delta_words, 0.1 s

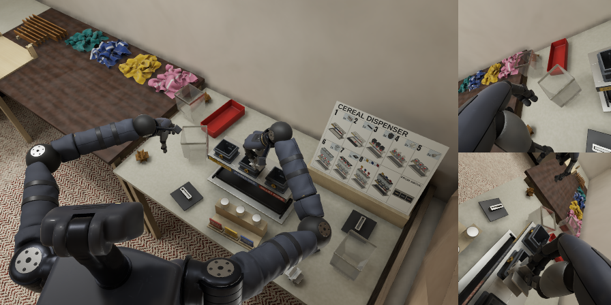R 50 1035 800, 15 98 13, -86 7 51, 0, tips 16 40 124, 24 55 124, 8 51 125, -10 43 56, -22 42 51. L -284 1029 887, -1 100 1, -16 0 -99, 77, tips 15 -1 124, 24 -92 126, 6 -93 126, -10 -40 66, -22 -39 59. Base. Camera 1337, -4 78 62, 100 5 0

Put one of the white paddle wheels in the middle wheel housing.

R left 14 down 6 away 35 tipaway 2 ccw 2t500515494i499494498m498490494r500499500l500500500 L right 0t500500500i500500500m500500500r500499499l500500499 B500500500
